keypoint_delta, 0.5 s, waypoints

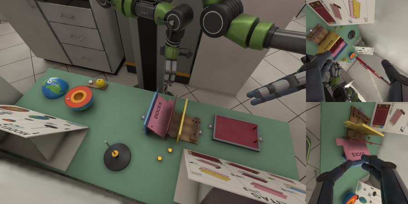R 53 498 432, -12 75 -65, 7 -64 -76, 20, tips 0 -19 146, 12 18 147, -12 18 146. L 239 298 212, -83 56 -9, -46 -77 -45, 120, tips 0 69 146, 12 -68 147, -12 -68 147. Base. Camera 653, -1 83 55, 100 1 0

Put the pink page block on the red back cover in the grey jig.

R491562530506467455535453468i500500500m500500500 L500500500498497498502504502t500501500i500500499m500500499 B500500500
